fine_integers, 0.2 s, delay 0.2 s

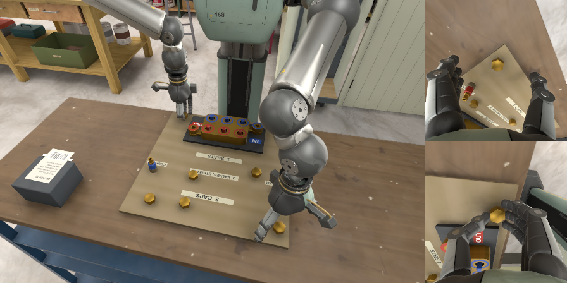R 339 -148 34, -6 -1 -100, -98 -19 6, 23, tips 0 -19 143, 23 17 145, 0 22 147, -23 17 145. L 702 223 72, -4 4 -100, 75 -66 -5, 126, tips 0 73 145, 23 -72 147, 0 -72 147, -23 -72 147. Base. Camera 1013 140 618, -68 -18 -71, -24 97 -2
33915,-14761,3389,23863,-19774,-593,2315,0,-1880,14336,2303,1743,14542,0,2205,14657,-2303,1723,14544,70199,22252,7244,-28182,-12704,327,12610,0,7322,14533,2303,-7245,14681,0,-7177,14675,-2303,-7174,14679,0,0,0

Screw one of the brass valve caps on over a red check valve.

34129,-14560,5494,24360,-19134,-594,815,0,-1404,14276,2303,1530,14537,0,1413,14468,-2303,1502,14541,70195,22262,7246,-28179,-12705,329,12176,0,6883,14468,2303,-6776,14609,0,-6764,14607,-2303,-6655,14592,-2,2,0
